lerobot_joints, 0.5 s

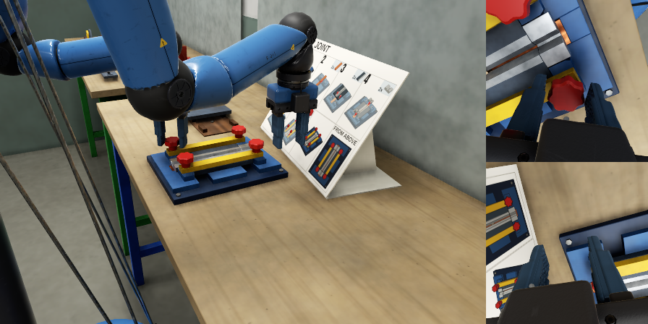R joints -10 9 95 0 -104 116, 484 -145 961, 0 0 -100, -96 27 0, 44. L joints -31 -14 113 0 -99 -106, 311 74 924, 0 0 -100, -68 73 0, 44. Torso joints 832. Base. Camera -58 -713 1303, 53 72 -45, 81 -59 1
{"right_j1.pos": -9.9, "right_j2.pos": 8.8, "right_j3.pos": 95.3, "right_j4.pos": 0.2, "right_j5.pos": -104.0, "right_j6.pos": 115.6, "right_grip.pos": 47, "left_j1.pos": -31.3, "left_j2.pos": -13.6, "left_j3.pos": 112.5, "left_j4.pos": 0.2, "left_j5.pos": -98.9, "left_j6.pos": -105.8, "left_grip.pos": 46, "t1.pos": 831.8, "forward.pos": 0.0, "left.pos": 0.0, "turn_left.pos": 0.0}

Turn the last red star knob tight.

{"right_j1.pos": -9.9, "right_j2.pos": 8.8, "right_j3.pos": 95.3, "right_j4.pos": 0.2, "right_j5.pos": -104.0, "right_j6.pos": 115.6, "right_grip.pos": 47, "left_j1.pos": -31.4, "left_j2.pos": -13.6, "left_j3.pos": 112.6, "left_j4.pos": 0.1, "left_j5.pos": -98.7, "left_j6.pos": -43.4, "left_grip.pos": 47, "t1.pos": 831.8, "forward.pos": 0.0, "left.pos": 0.1, "turn_left.pos": 0.0}
